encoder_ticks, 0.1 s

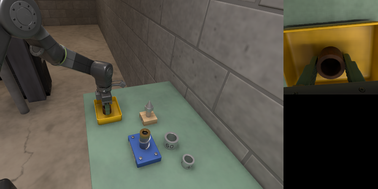R joints -39 59 68 0 53 -130, 567 331 25, 0 0 -100, -18 -98 0, 45. Torso joints 485. Camera 388 -299 600, 42 68 -60, 87 -49 5
1602,2722,2823,2049,2646,565,45,485

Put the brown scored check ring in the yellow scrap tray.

1601,2722,2822,2050,2647,565,58,485
